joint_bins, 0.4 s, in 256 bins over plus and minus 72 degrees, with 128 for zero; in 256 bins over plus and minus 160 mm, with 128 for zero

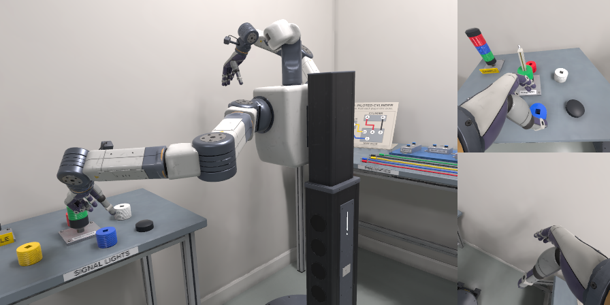R joints 131 27 -79 105 -83 101 -101, 430 -40 1260, 0 0 -100, 100 0 0, 96, tips 15 -12 123, 21 106 124, 4 106 125, -13 107 122, -28 104 102. L joints 103 131 -99 84 125 -71 -28, 203 666 932, 15 -48 -86, -96 -29 0, 78, tips 15 0 124, 24 -93 126, 6 -93 126, -10 -40 66, -21 -39 59. Torso joints 648. Base. Camera -720 919 1261, 77 -61 -21, -63 -77 -6

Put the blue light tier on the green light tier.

128 128 128 128 128 128 128 255 128 128 128 128 128 128 128 128 128 128 128 128 128 128 128 132 131 118 129 126 138 128 206 128 128 128 128 128 128 128 128 128 128 128 128 128 128 128 128 128 128 128
